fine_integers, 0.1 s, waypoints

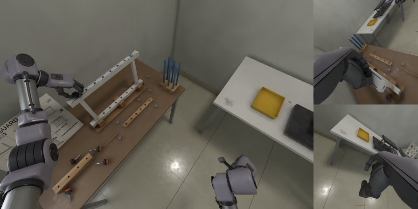R 262 -379 205, 0 0 -100, 42 -91 0, 17, tips 15 24 109, 23 69 110, 5 44 74, -11 40 66, -27 37 60. L 648 348 362, 2 0 -100, -32 95 -1, 28, tips 15 -24 124, 22 -67 125, 5 -68 125, -12 -43 56, -28 -40 50. Base. Head -6 60. Camera 226 -7 923, 50 -6 -87, -11 -99 0
26197,-37853,20462,30674,6767,55,1702,1518,2412,10853,2287,6864,10968,500,4363,7387,-1129,3995,6613,-2700,3742,5967,64782,34779,36152,-5030,30832,-50,2843,1525,-2431,12418,2227,-6711,12531,500,-6836,12504,-1177,-4286,5600,-2781,-4041,5036,0,0,0,-1112,10459

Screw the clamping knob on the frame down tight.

26223,-37969,20503,30661,6552,-10,1807,1511,2418,10852,2304,6793,10963,500,4397,7420,-1131,3995,6622,-2702,3741,5975,64790,34536,36210,-8448,30135,-81,3034,1451,-2352,12395,2228,-6977,12528,500,-7209,12495,-1162,-4250,5600,-2760,-4049,5030,-11,35,5,-1081,10464
